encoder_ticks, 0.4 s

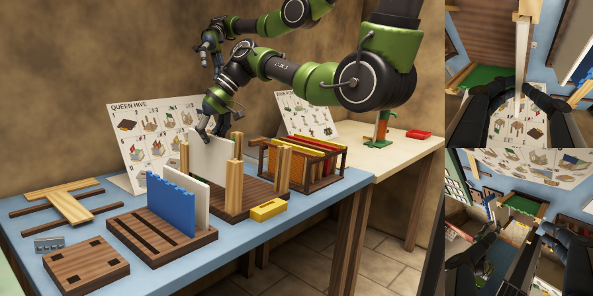R joints 17 50 40 69 -112 100, 658 -237 369, -27 50 -82, -14 -86 -48, 75, tips 0 -46 146, 12 46 147, -12 46 147. L joints -31 2 98 -38 -86 -77, 518 35 210, 29 -21 -93, 40 91 -8, 5, tips 0 11 145, 12 -11 146, -12 -10 146. Torso joints 815. Base. Camera 114 828 455, 40 -87 -29, -90 -43 3
2239,2612,2500,2838,770,3181,75,0,-46,146,12,46,147,-12,46,147,1698,2073,3160,1617,1066,1176,5,0,11,145,12,-11,146,-12,-10,146,815,0,0,2048

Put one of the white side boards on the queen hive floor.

2239,2613,2499,2838,770,3181,75,0,-47,146,12,46,147,-12,46,147,1697,2075,3051,1608,1149,1243,0,0,-3,138,12,1,142,-12,3,141,815,0,0,2048
